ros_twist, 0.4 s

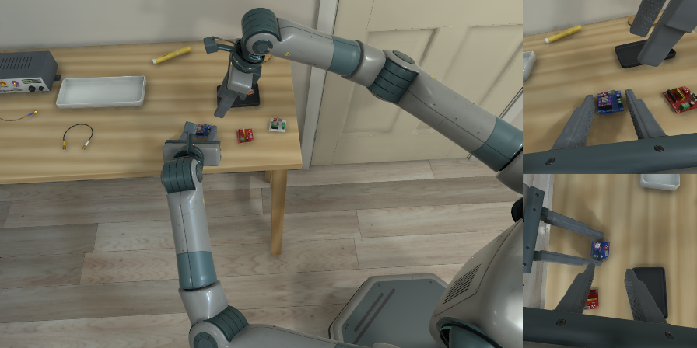R 801 31 99, 35 20 -91, 62 -78 7, 50. L 827 89 18, 55 -65 -53, -76 -65 0, 52. Camera 275 446 865, 35 -37 -86, -74 -67 -2

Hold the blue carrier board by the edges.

right_twist: {linear: {x: 0.000, y: 0.000, z: 0.000}, angular: {x: 0.00, y: 0.00, z: 0.00}}
right_gripper: {position: 0.050}
left_twist: {linear: {x: 0.000, y: 0.000, z: -0.001}, angular: {x: 0.00, y: 0.00, z: 0.02}}
left_gripper: {position: 0.046}
